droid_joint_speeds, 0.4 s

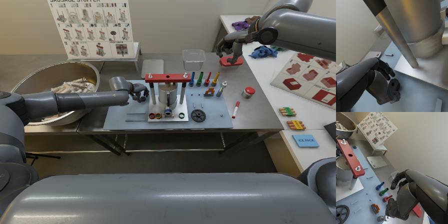R joints 74 93 -69 120 87 -50 25, 581 -249 331, 0 0 -100, 90 43 0, 12, tips 17 26 108, 26 66 109, 6 44 74, -13 40 67. L joints 56 60 -88 97 44 -26 43, 604 158 41, 0 0 -100, -84 55 0, 42, tips 17 -17 124, 26 -76 125, 6 -76 124, -13 -40 67. Torso joints 775. Base. Head 0 58. Camera 119 0 655, 52 0 -85, -1 -100 0

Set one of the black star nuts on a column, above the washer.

[0.00, 0.00, 0.00, 0.00, 0.00, 0.00, 0.00, 0.88, 0.000, 0.000, 0.000, 0.000, 0.000, 0.000, 0.000, 0.000, 0.000, 0.000, 0.000, 0.000, -0.03, -0.03, 0.00, -0.04, -0.02, 0.02, 0.00, 0.70, 0.000, -0.007, 0.000, -0.001, 0.013, 0.000, 0.000, 0.014, 0.000, 0.000, 0.000, 0.000, 0.000, 0.000, 0.000, 0.000, 0.00, 0.00]
